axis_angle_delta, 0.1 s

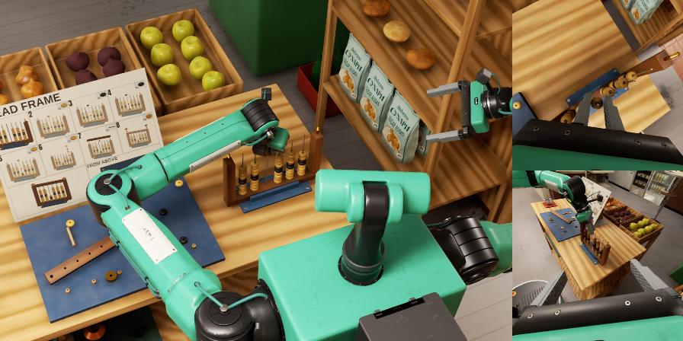R 413 -375 359, 51 70 -50, 86 -45 25, 110. L 607 -56 168, 32 -26 -91, -64 -77 0, 22. Base. Camera -590 475 1588, 61 -25 -75, -36 -93 2

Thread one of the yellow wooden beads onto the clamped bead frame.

right position: 0.0 0.0 0.0; rotation: -0.71 -0.70 0.04 0.1
left position: 0.0 0.0 0.0; rotation: 0.01 0.33 -0.94 0.1; gripper: 3.4
base: 0.0 0.0 0.0
